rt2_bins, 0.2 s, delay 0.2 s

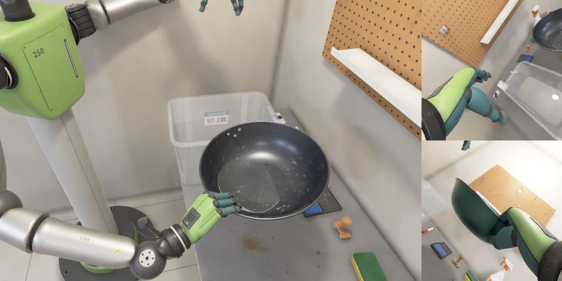R 734 -250 293, 63 61 -48, 16 51 84, 0, tips 14 37 125, 21 49 124, 4 51 124, -13 53 122, -27 61 110. L 563 276 571, 0 0 -100, -100 -4 0, 96, tips 15 12 123, 21 -106 124, 4 -106 125, -13 -107 122, -28 -104 102. Camera 807 -667 881, -21 72 -66, 96 28 0

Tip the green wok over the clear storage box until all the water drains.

0 128 127 132 128 128 128 255 128 128 128 128 128 128 128 128 128 128 128 128 128 128 128 128 128 128 128 128 128 0 128 128 128 128 128 128 128 128 128 128 128 128 128 128 128
